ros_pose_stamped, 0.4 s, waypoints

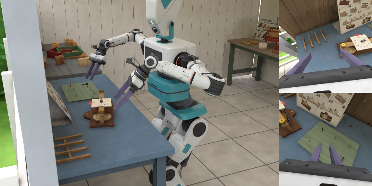R 422 -397 97, 58 24 -78, 38 -92 0, 34. L 503 284 185, 61 -26 -75, -39 -92 0, 127. Base. Camera 1038 1618 784, -41 -84 -36, -89 45 -1
right_pose: {position: {x: 0.4218, y: -0.3970, z: 0.0965}, orientation: {x: -0.925, y: -0.185, z: -0.324, w: 0.064}}
right_gripper: {position: 0.0343}
left_pose: {position: {x: 0.5030, y: 0.2842, z: 0.1849}, orientation: {x: 0.917, y: -0.186, z: 0.347, w: 0.070}}
left_gripper: {position: 0.1270}
base: {forward: 0.0000, left: 0.0000, turn_left: 0.000}

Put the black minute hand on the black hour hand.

right_pose: {position: {x: 0.4037, y: -0.5082, z: 0.0624}, orientation: {x: -0.937, y: -0.117, z: -0.327, w: 0.041}}
left_pose: {position: {x: 0.5030, y: 0.2842, z: 0.1839}, orientation: {x: 0.917, y: -0.185, z: 0.346, w: 0.070}}
